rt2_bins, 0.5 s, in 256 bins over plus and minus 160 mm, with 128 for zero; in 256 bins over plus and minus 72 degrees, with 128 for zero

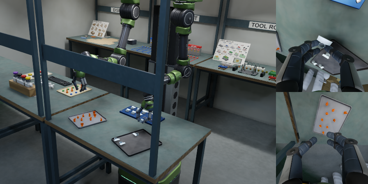R 563 -260 1049, 0 0 -100, -10 100 0, 26, tips 0 -22 145, 12 21 147, -12 21 147. L 403 161 890, 27 -23 -93, -11 96 -27, 11, tips 0 15 145, 12 -16 147, -12 -11 146. Base. Camera 1707 1076 1727, -75 -55 -37, -60 80 4

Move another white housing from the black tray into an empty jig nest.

0 128 128 128 128 128 128 202 128 128 128 128 128 128 128 128 128 53 95 116 122 129 136 255 128 128 128 128 128 128 128 128 128 128 128 128
